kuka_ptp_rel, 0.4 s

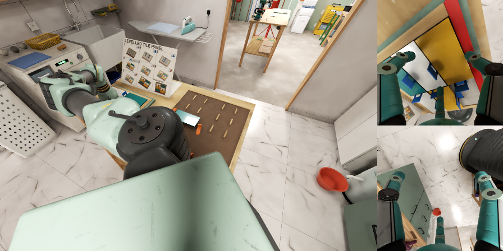R joints -9 101 12 114 -113 107 82, 344 -476 268, 0 0 -100, 0 100 0, 142, tips 0 -82 147, 71 41 147, -71 41 147. L joints 100 131 -118 51 -101 78 121, -140 789 57, 6 6 -100, -72 -69 -9, 109, tips 0 62 147, 54 -31 146, -55 -31 146. Torso joints 492. Base. Head 71 50. Camera 46 74 643, 21 61 -76, 95 -33 0

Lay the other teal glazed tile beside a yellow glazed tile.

L: PTP_REL {A1 -4.91, A2 0.62, A3 3.60, A4 2.89, A5 1.06, A6 1.65, A7 0.73}
